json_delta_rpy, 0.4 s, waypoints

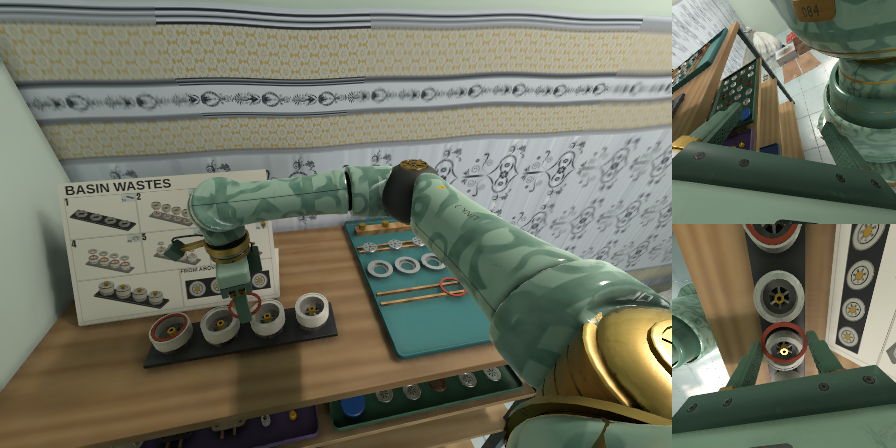R 552 -177 95, 0 0 -100, 92 -39 0, 61. L 272 37 -19, -35 -82 -45, -53 57 -63, 110. Base. Head -43 33. Camera 170 -61 504, 61 -57 -54, -68 -73 0

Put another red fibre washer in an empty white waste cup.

{"right": {"position": {"x": 25.3, "y": 46.8, "z": -13.8}, "rotation": {"roll": 0.0, "pitch": -0.7, "yaw": 1.2}, "grip": 0.51}, "left": {"position": {"x": 0.2, "y": 0.1, "z": 0.2}, "rotation": {"roll": -0.2, "pitch": -0.7, "yaw": -0.3}}, "base": {"forward": -0.1, "left": -0.4, "turn_left": 0.0}}
